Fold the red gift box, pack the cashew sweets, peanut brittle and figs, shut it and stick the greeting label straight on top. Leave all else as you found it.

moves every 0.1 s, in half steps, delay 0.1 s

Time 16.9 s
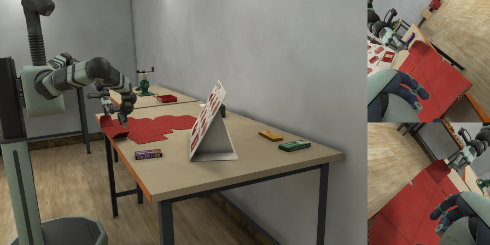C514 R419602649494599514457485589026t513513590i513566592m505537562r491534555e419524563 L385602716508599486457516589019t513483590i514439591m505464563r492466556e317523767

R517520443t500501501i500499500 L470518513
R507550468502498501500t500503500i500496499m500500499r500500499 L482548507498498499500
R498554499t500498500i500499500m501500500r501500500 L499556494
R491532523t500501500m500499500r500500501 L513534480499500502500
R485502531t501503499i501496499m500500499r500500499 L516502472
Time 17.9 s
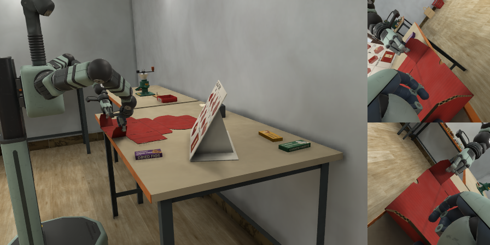C514 R417605650493598516456483588020t514516590i514561591m505537562r491534555e420526564 L386604708508599485455517588020t513483590i514439591m505464563r492466556e320524767

R479486542t499501500e516500529 L521486458
R480494537e516504529 L519494461e539500491
R478502536503500502500 L519502461498500496500t501499500e535510493
R476510542506500502500 L518510459495500496500e538516493
R476518542510500503500 L518518459491500496500
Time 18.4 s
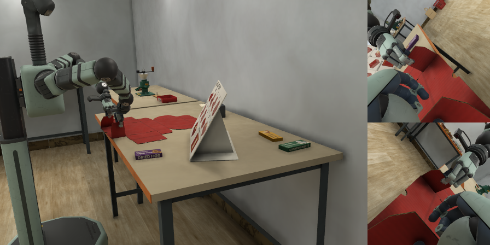C514 R412603661491598517456481588020t513517591i514561591m505537563r491534556e423525571 L392603697509598484455518588020t514483590i514439591m505464563r492466556e330523764

R480526537515500506500 L519526461486500492500
R483532530517500507500 L514532468484500491500
R486536522517500507500 L511536476484500491500t500499500
R489534514514500508500 L506534482486500492500
R493530510511500506500 L503530490489500494500t499499500
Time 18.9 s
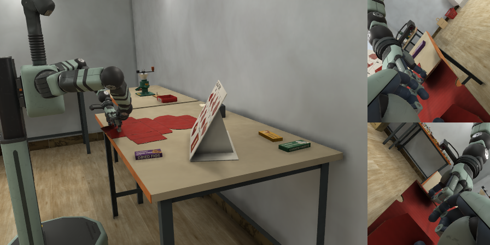C514 R407611671485594530457467584019t513517590i514561591m505537563r491534556e427534578 L397611688515595471457532584019t514483590i514439591m505464563r492466556e338532763

R496522505508500503500 L499522494492500497500
R497516500 L498516499t499500501
R503496502499500502500t501500501 L503496502t500501502
R513458502497500500500 L511458508503500502500
R530426503497500498500 L522426524504500501500
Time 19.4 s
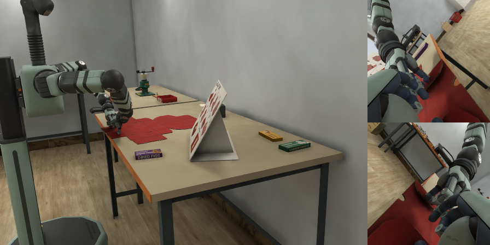C514 R408612672484593533458463583019t513518590i514561591m505537563r491534556e428537579 L398611688516593468458536583018t513482591i514439591m505464563r492466556e338536763

R547420497495500496500t501499501 L528420540506500502500
R566436494494500498500t500499500 L534436558505500504500
R583456492494500498500 L542456571505500504500t500500499e490478500
R592474490492500497500 L545476580505500504500
R593486489492500497500e504492518 L545488583506500502500
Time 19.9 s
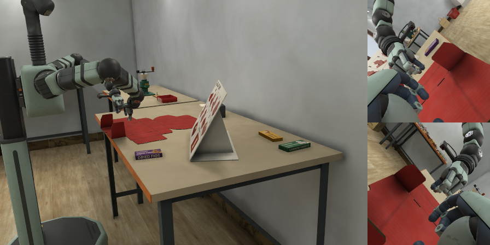C514 R425595671486595528457469585020t514517591i514561591m505537563r491534556e426526577 L407595702514595473457530585019t514483591i514439591m505464563r492466556e334525763

R591496485494500495500e508504523 L543496584508500503500
R590506482495500496500 L540504584508500503500
R590514482495500496500 L538512583506500502500
R590522482492500497500 L538522583506498502500
R589530484492500497500 L539532581508498503500
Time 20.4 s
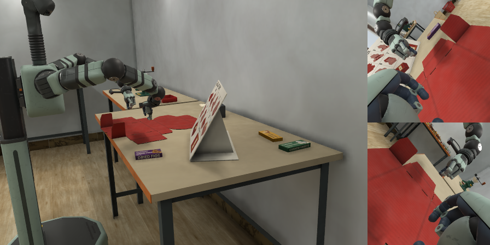C514 R451596666489597523456475586020t514517590i514561591m505537563r491534556e428526584 L419596726511597478456524587019t514483590i514439591m505464563r492466556e339524761

R586540484494502495500 L537540577508500503500
R577552487495502496500 L536552569508500503500
R565566493495500496500 L533564557506500502500
R545556496495500496500 L523556537506500502500
R518526499 L508526516
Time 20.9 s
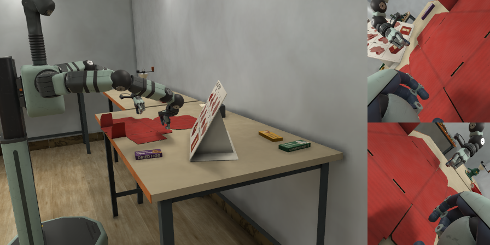C514 R472611664491598517455481587020t514517590i514561591m505537563r491534556e431539601 L429610745508598484456518588019t514483590i514439591m505464563r492466556e353535755

hold
L496496499
hold
hold
hold
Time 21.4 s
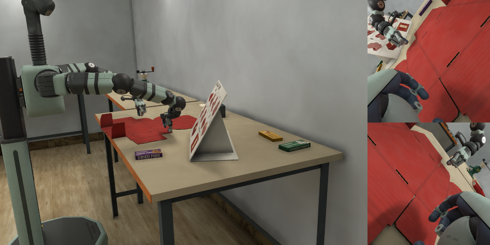C514 R474612664492598516456482588020t514517590i514561591m505537563r491534556e430543604 L430612746508599485456517588019t514483590i514439591m505464563r492466556e355539754

L497498498
R495496496
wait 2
R496498499
hold
R496500499 L498502499
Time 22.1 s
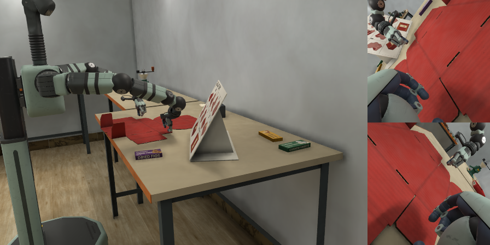C514 R474612663492598516456482588020t514517590i514561591m505537563r491534556e430543604 L430612746508599485456517588019t514483590i514439591m505464563r492466556e355538754

R490514503498502499500 L500514503497500500500
R487528508 L501528506497502500500
R490526507 L500526503
R492514507 L502514497
R490506507 L502504491
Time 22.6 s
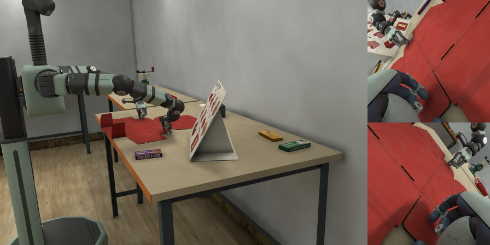C514 R472616665493599516456483588020t514517590i514561591m505537563r491534556e430545605 L431616747508598484456518588019t514483590i514439591m505464563r492466556e357544752

R489506512t500500501 L503504485
R488506516 L506504482t500501501
R487506518 L507504478t500500501
R487500518t500503500 L505500479
R485494517 L506492482t500496500
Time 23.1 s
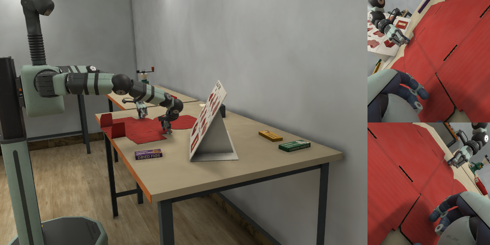C514 R472616666494599515457484589023t514513591i514561591m505537563r491534556e430544605 L432616745508599485455517588023t514487591i514439591m505464563r492466556e358543751

R485482517t499506498 L504482481497502500500t499495499
R485470517502498501500t499508497 L505470479t499493497
R485460521t499510496 L506460475t499490496
R481460526t499512495 L507460470t498488495
R482476524t499513495 L507476473t499486494
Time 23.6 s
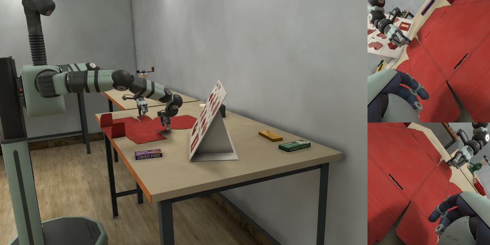C514 R471610668493599515458484589027t514510593i514561591m505537563r491534556e431540604 L433609744508599485455517588027t514491593i514439591m505464563r492466556e357539752

R484494518t500514494 L507494478t500485494
Rt501514495
R488510516t501513496 Lt500488496
Rt500511497
hold
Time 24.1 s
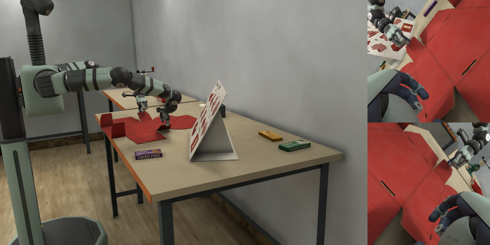C514 R471606669494599515458484589021t514516589i514561591m505537563r491534556e430537604 L433606744508599486455517588020t514484589i514439591m505464563r492466556e357536752

Lt500491498
Rt500509498
Rt500509499
R485506521502496504500 L505508476496504499500t499492499
R481488529506496505500 L509490472491504498500
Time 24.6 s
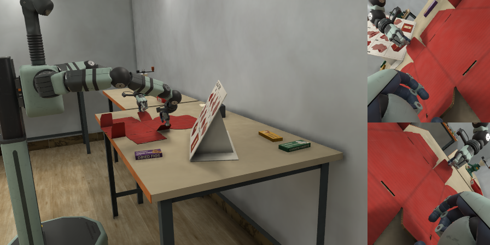C514 R471606669494599515458484589020t514516589i514561591m505537563r491534556e430537604 L433605744508599485455517588019t514482588i514439591m505464563r492466556e357536752

R478476536511496506500 L513478465488504496500t499493500
R476478542514496508500t500509500 L517478460485502494500
R476484542517498510500 L518482459483500493500t500496502
R475490544517500510500t500503502 L518488459483500493500t500499503
R479494535514500508500t500498503 L516492465485500494500t499503504
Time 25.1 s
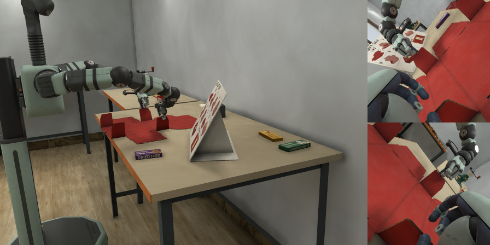C514 R466599678488596526458471586010t514526587i514561591m505537563r491534556e430536603 L437598735513596474457529585011t514475587i514439591m505464563r492466556e356536753

R488498516t500494504 L507498480t499505505
R495502504503500502500t500492504 L499502492t498507504
Rt500490505 Lt499507503
Rt499489505 Lt499506502
Rt499491503 L498498499
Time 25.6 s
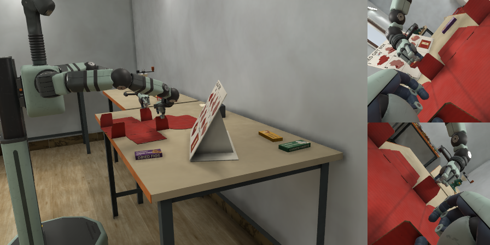C514 R464598682485594530459466585017t514520591i514561591m505537563r491534556e431538603 L439598731515594469458534584018t512482592i514439591m505464563r492466556e356538753

Rt499495501 Lt501502500
R497496498 L495498496
Rt500500499 Lt501500498
Lt501499498
Rt501502498 Lt501498498
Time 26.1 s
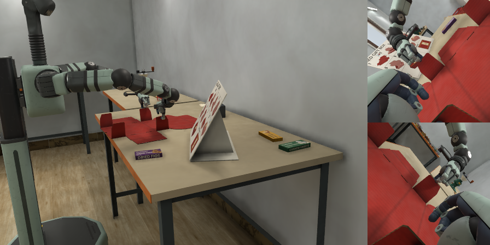C514 R464598682485594531459466584023t513513593i514561591m505537563r491534556e431538603 L438598731515594469458534584022t513485592i514439591m505464563r492466556e356537753

Rt501502498 Lt501498498
R496500502498500499500t501503498 L498500496
R486510519491498496500t500503498 L504510481508500503500t501498499
R475522541484498491500t500503499 L510522463517500507500
R470528550484500491500 L514526453518500509500
R473526547488500493500 L518526451514500505500t500499500
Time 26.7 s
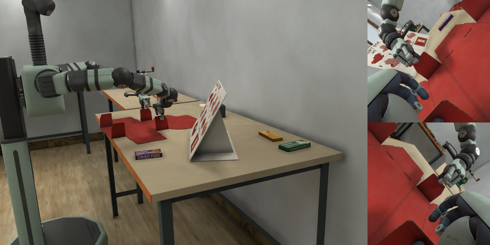C514 R462601686488596525457473586020t514516590i514561591m505537563r491534556e430537608 L440600727512596474457528586019t514483590i514439591m505464563r492466556e359536751

R478526541498500499500 L519528457502500501500
R479530535511500506500 L516530462491500496500
R483534527516500509500 L511534471484500491500t499499500
R487536520517500507500t500501500 L508536479484500491500
R490534513514500505500 L503532485488500493500
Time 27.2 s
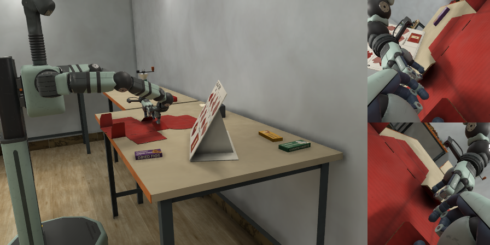C514 R456609697487596526457471585019t514517590i514561591m505537563r491534556e429544616 L445609716513596473457530585018t514482590i514439591m505464563r492466556e364542746

R494528505509500504500 L503526490489498494500t500500501
R494520501505500504500 L499518494t500501501
R494518501 L498516496
R492486497499506502500t500499501 L499496494500502503500
R490446487496512502500t500499502 L496468492502502504500
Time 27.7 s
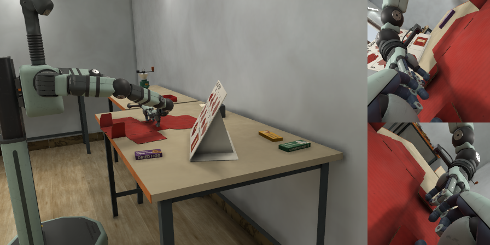C514 R455612699485593532459464584018t513518589i514561591m505537563r491534556e428549616 L446612715517593467458537583018t513482590i514439591m505464563r492466556e365548744

R491414468496514499500e517430426 L491440488503500502500t500501501
R486410445494514498500e508432419 L483426485506500502500t500501501e486448519
R486426425494514498500 L475432477506500502500
R491448414494514498500 L474442471506500502500t501500500
R498468409494512498500t501500499 L472458464508500503500t500500499
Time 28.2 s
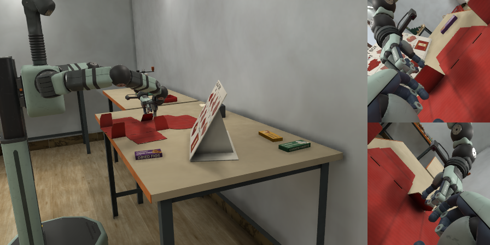C514 R453595688489595530469469590019t513517591i514561591m505537563r491534556e430533597 L443599711514595471457532584020t513483591i514439591m505464563r492466556e361536749

R502482407493512500500 L465470457506500505500
R504492401493514500500t500500499 L461486449505500504500
R504502401493514500500 L460502446506500502500
R508512402494514498500e474504431 L464520448506500502500
R511522404492514497500e473512435 L467534453505502504500
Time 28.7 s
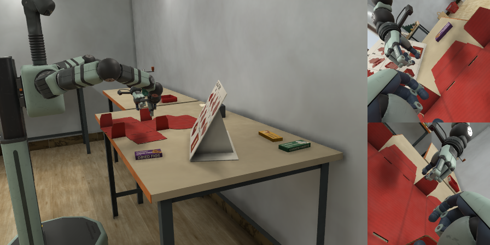C514 R454591662494597525481474595019t514517590i514561591m505537563r491534556e424525573 L434593699512597477456526586019t513483590i514439591m505464563r492466556e356526751

R512534410491514498500 L474546461505502504500
R512546417493514500500 L478554469506500502500
R509562430493512500500 L484562478506500502500
R509572447491512498500 L490564487506500502500
R504558471494508498500 L495552496503500502500
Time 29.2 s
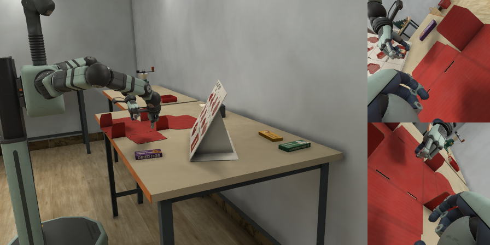C514 R459604636499598519495481598019t514517590i514561591m505537563r491534556e418531559 L428608689508598483456519588019t513483590i514439591m505464563r492466556e361532748

R499530492498504499500 L497538500502500501500
R498514499 L496524502
R497512500 L494518501
L497510500
R499502502
